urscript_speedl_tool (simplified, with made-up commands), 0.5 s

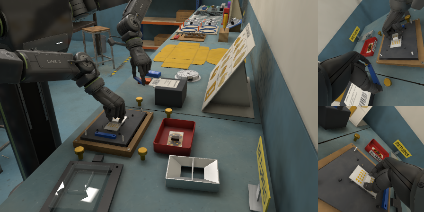R -144 426 703, 0 100 0, 96 0 -26, 11, tips 13 23 104, 13 54 105, 6 38 52, -9 35 47, -18 35 43. L -77 357 877, 0 100 0, -50 0 86, 43, tips 12 -1 104, 12 -76 105, 6 -38 53, -8 -36 47, -18 -35 43. Base. Camera 473, 0 47 88, 100 1 0

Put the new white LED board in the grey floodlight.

right: speedl(in_tool([0.001, 0.000, -0.008, 0.00, 0.00, 0.00]), a=5)
right: rq_move(212)
right: set_thumb([-0.002, -0.025, 0.006])
right: set_index([-0.003, 0.028, 0.007])
right: set_middle([0.000, 0.000, 0.000])
right: set_ring([0.000, 0.000, 0.000])
right: set_little([0.000, 0.000, 0.000])
left: speedl(in_tool([0.000, 0.000, 0.000, 0.00, 0.00, 0.00]), a=5)
left: rq_move(166)
left: set_thumb([0.000, 0.000, 0.000])
left: set_index([0.000, 0.000, 0.000])
left: set_middle([0.000, 0.000, 0.000])
left: set_ring([0.000, 0.000, 0.000])
left: set_little([0.000, 0.000, 0.000])
set_base([0.000, 0.000, 0.000])
